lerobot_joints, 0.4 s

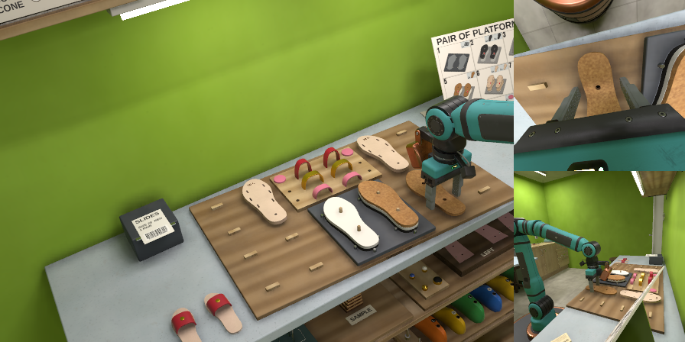R joints 15 -12 122 0 69 2, 502 -115 854, 0 0 -100, 29 96 0, 72. Camera 15 870 1746, 62 -53 -58, -71 -69 -13
{"j1.pos": 14.7, "j2.pos": -11.6, "j3.pos": 122.4, "j4.pos": 0.2, "j5.pos": 69.0, "j6.pos": 2.2, "grip.pos": 66}

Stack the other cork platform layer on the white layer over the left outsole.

{"j1.pos": 14.7, "j2.pos": -11.5, "j3.pos": 122.4, "j4.pos": 0.2, "j5.pos": 69.1, "j6.pos": 2.2, "grip.pos": 38}
